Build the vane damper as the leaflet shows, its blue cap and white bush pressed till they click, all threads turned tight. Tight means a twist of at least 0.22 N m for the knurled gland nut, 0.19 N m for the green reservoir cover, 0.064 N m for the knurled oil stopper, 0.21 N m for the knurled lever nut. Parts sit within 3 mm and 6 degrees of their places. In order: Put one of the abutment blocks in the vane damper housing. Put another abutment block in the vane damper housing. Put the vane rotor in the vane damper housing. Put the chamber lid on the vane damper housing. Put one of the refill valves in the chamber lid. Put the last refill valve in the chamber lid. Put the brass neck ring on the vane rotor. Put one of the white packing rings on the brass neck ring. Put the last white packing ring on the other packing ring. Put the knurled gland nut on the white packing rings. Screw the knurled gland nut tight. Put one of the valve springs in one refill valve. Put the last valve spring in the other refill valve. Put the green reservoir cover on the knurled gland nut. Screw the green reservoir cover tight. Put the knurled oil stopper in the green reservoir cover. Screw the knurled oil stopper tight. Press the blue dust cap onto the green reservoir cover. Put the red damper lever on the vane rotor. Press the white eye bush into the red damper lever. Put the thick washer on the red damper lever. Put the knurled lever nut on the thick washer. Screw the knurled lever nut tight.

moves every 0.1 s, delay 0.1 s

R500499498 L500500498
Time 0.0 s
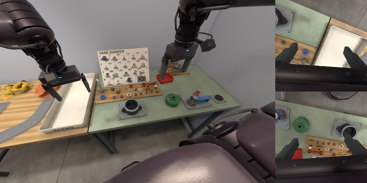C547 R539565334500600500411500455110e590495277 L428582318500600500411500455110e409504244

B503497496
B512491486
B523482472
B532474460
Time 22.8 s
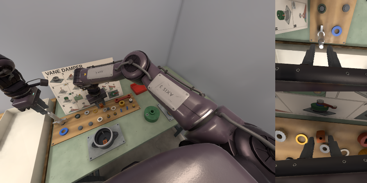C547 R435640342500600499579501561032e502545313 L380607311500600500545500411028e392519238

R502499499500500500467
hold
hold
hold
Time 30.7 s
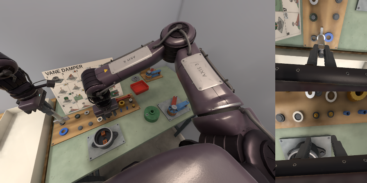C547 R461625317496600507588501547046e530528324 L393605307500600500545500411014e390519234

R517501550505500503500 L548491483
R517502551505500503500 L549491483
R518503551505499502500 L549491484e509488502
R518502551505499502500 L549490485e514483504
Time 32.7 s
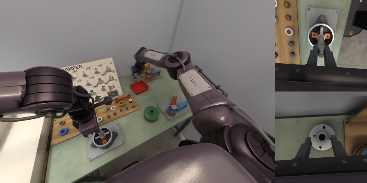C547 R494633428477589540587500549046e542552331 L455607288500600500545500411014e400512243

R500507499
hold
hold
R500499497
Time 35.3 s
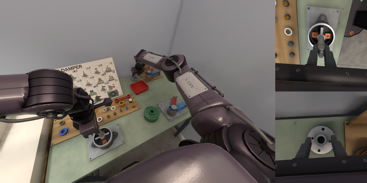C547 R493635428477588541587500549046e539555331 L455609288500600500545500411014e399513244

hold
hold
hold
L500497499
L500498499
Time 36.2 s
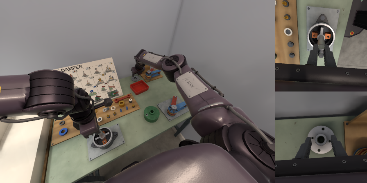C547 R493635428477588541587500549046e539555331 L455609288500600500545500411014e399513244

L500503499
L500503499
L500503499
L500504498
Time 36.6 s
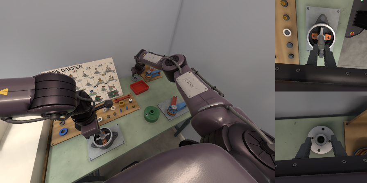C547 R493635428477588541587500549046e539555331 L455612288500600500545500411014e399514245

L500504498
L499503498
L499503499
L500503499
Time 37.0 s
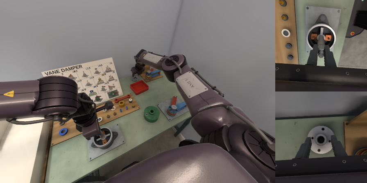C547 R493635428477588541587500549046e539555331 L455614288500600500545500411014e399516246

L500502498
L500500498
hold
hold
R500502497
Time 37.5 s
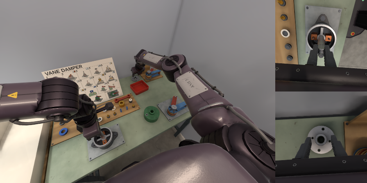C547 R493635428477588541587500549046e539555331 L455615288500600500545500411014e399516247

R500506496
R499511496
R500513497
R500511497 L500499499
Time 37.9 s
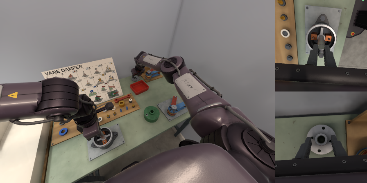C547 R493639428477588541587500549046e538557331 L455615288500600500545500411014e399516247

R501507497
R501502497
hold
R500499497500500500460 L500500498500500500510
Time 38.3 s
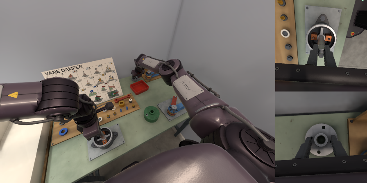C547 R493642428477588541587500549046e537560331 L455615288500600500545500411014e399516247

R501499497500500500460 L500500498500500500507
R500499496500500500460
R501498497
R501498497
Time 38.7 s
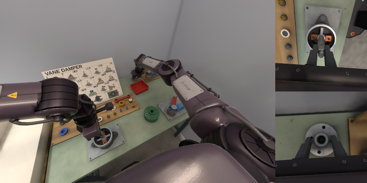C547 R493643428477588541587500549044e537560331 L455615288500600501545500411021e399517247

R501498497500500500463 L500500499
hold
hold
L500498499
L500491499
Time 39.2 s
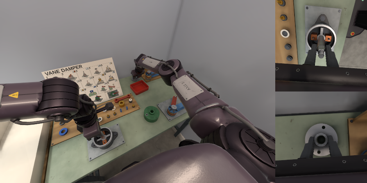C547 R493642428477588541587500549031e537560331 L455616288500600500545500411021e399517247

R500497497 L499482499
R500490497 L497474499
R500480496 L492470501500499500500
R501464497 L481477506500495500500
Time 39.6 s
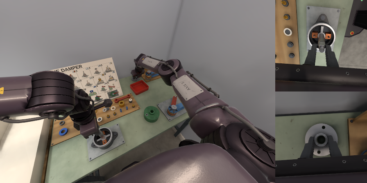C547 R493642428478589540587500549031e537559330 L454609288500600500545500411021e399514243

R501454496 L469490510500490500500e492499487
R498455490501498500500 L459505513500488500500
R495465483501495500500 L455516517500487500500
R491477471500490500500 L455523517500486500500
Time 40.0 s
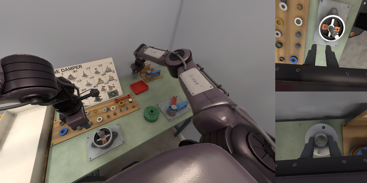C547 R492625427477588541587500550031e543548331 L442604293500600500556500417021e395513237

R488485459500485500500 L457526516500486500500
R487488452500482500500 L459527515500487501500
R485488449500481501500 L461525514501488501500
R484489449499481501500 L471519510501491501500
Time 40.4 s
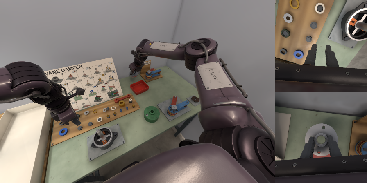C547 R488618411469588536575499566031e558539329 L422615300501600499572499431021e390521237

R484490449499481500500 L481512506501494500500
R485490449500482500500e514491494 L491505502
R485490449500482500500e512491494
R485489449500481500500e508494496 L501499498500500501500
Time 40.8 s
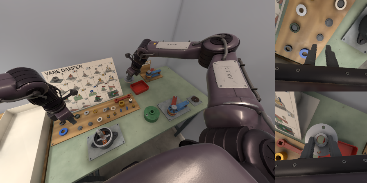C547 R482614389461588525553499585031e569535326 L413621304501600500579499438021e388525238

R485489449499481501500e506494496 L501499499
R485490449499482501500
R486490450500482500500
R486490449500481500500
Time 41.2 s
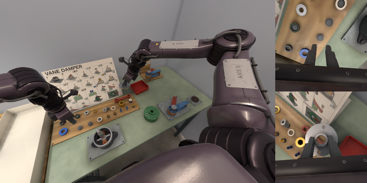C547 R475610367455588513528500596031e573532324 L413621304500600500579500438021e388525238

R485489449500481500500
R486490449500482500500
R486490450500482500500
R487489450499482500500e490491500
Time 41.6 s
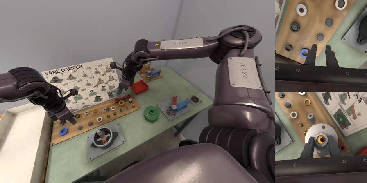C547 R469606345453588500499499600031e573530323 L413621304500600500579500438021e388524238

R487489450499482500500e489490500
R487490449500482501500e487492501
R487490449500481501500e485492501
R488491451500482500500
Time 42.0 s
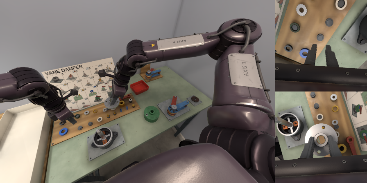C547 R463602322455588487472500596031e569526323 L413621304500600500579500438021e388525239

R489493452500482500500
R488494451500482501500
R489497451499483500500
R491503461499486500500
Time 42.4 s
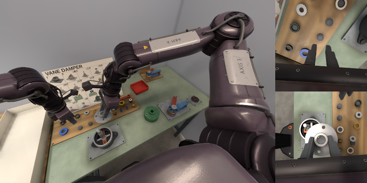C547 R458599301460588475446499584031e561522324 L413621304500600500579500438021e388525239

R494510472500489500500
R497513485500494501500
R500513494
R502508499e497502501
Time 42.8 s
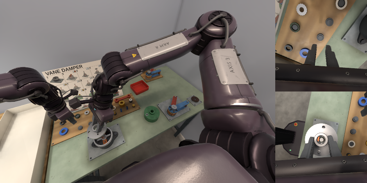C547 R455603288465588468432500574031e552523325 L413621304500600500579500438021e389525239

hold
R501498499
hold
hold
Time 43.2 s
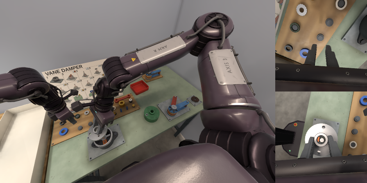C547 R455606288465588468432500574031e551523325 L413621304500600500579500438021e388525239

hold
R501498501
R501499502 L502499500
hold
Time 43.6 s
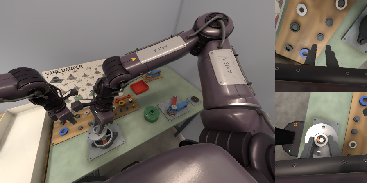C547 R455606288465588468433500574031e551523325 L413621304500600500579500438021e389525239

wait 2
R501499499
R501500500500501500500
R501502500
R502503499
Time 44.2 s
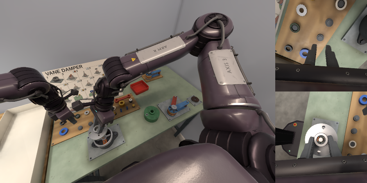C547 R455606289465588469433500574031e551523325 L413621304500600500579500438021e389525239

R502504499
R501504499
R501504499
R501504499
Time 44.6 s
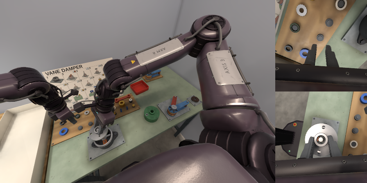C547 R455609288465588469433500574031e551525326 L413621304500600500579500438021e389525239

R501504499
R501504500
R501504500
R501504499
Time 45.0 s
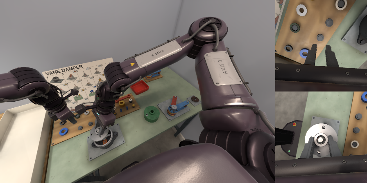C547 R455611289465588469433500574031e550526326 L413621304500600500579500438021e389525239

R501504499
R501503499
R501503500
R501504500
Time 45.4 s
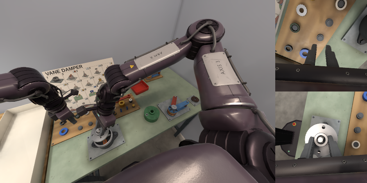C547 R455614288465588469433500574031e549527327 L413621304500600500579500438021e389525239

R501504499
R501504499
R501504499
R501504500
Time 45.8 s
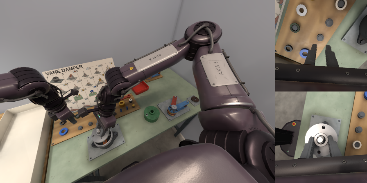C547 R455616288465588469433500574031e549528327 L413621304500600500579500438021e389525239

R501504500
R501504499
R501504499
R501504499
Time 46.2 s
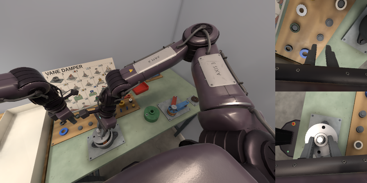C547 R455619288465588469433500574031e548529328 L413621304500600500579500438021e389525239

R501504500
R501504500
R501504499
R501504499
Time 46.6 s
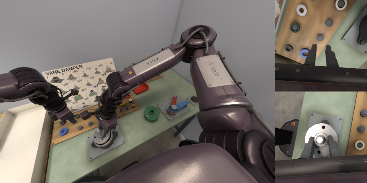C547 R455621288465588469433500574031e547531328 L413621304500600500579500438021e389525239

R501503500
R501503500
R501504499
R501504499
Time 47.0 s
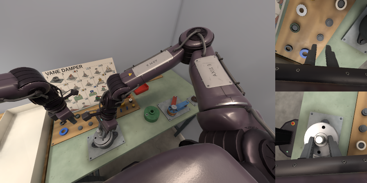C547 R455624288465588469433500574031e547532328 L413621304500600500579500438021e389525239

R501504500
R501504500
R501506500
R501508500
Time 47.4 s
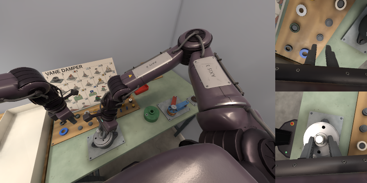C547 R454625289464588469433499574031e546533329 L413621305500600500579500438021e388525239

R500499500500500500500
R501499500500500499500
hold
hold
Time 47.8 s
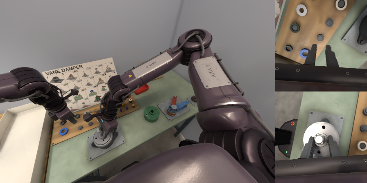C547 R455625288465588468433500574031e547533329 L413622305500600500579500438021e389525239

hold
hold
hold
R501497499501500499500
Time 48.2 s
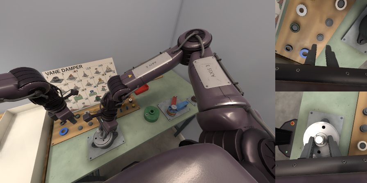C547 R455625288465588469433500574031e546533329 L413621304500600500579500438021e389525239

R501497499501500498500
hold
R501500499
R501502499
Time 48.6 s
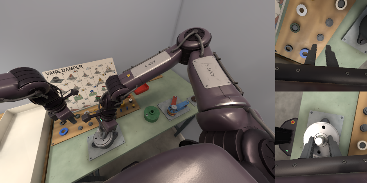C547 R455625288467589469433500574031e545532329 L413621304500600500579500438021e389525239

R501504499
R501504499
R501503499
R501503500
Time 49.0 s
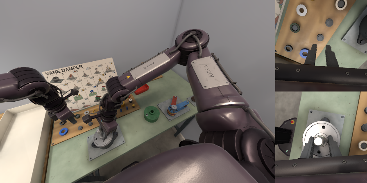C547 R455627288467589469433500574031e544533329 L413621304500600500579500438021e389525239

R501504500
R501504499
R501503499
hold
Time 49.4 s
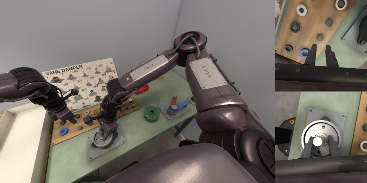C547 R455630288467589469433500574031e544535329 L413621304500600500579500438021e389525239

hold
R501501500500500500510
R501501500500500500509
hold
hold
